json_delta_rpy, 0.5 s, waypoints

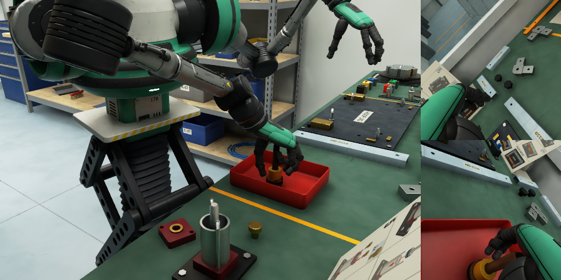R 328 143 42, 0 0 -100, 51 86 1, 43, tips 15 17 124, 23 76 125, 6 76 125, -10 40 66, -22 39 60. L 315 447 258, 1 0 -100, -100 0 -1, 96, tips 15 12 123, 21 -106 124, 4 -106 125, -12 -107 122, -28 -104 102. Base. Camera 777 -443 435, -69 60 -40, 66 75 -2

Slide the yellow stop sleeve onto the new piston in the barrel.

{"right": {"position": {"x": 0.6, "y": 0.3, "z": 0.2}, "rotation": {"roll": 0.0, "pitch": -0.1, "yaw": 0.0}, "grip": 0.32, "thumb": {"thumb_x": 0.0, "thumb_y": 6.2, "thumb_z": 0.0}, "index": {"index_x": 0.0, "index_y": -7.6, "index_z": 0.0}, "middle": {"middle_x": 0.0, "middle_y": -7.5, "middle_z": 0.0}, "ring": {"ring_x": -0.1, "ring_y": 0.2, "ring_z": -0.3}, "little": {"little_x": 0.3, "little_y": -0.1, "little_z": -0.1}}, "left": {"position": {"x": 0.1, "y": 0.1, "z": 0.2}}, "base": {"forward": 0.1, "left": 0.1, "turn_left": 0.0}}
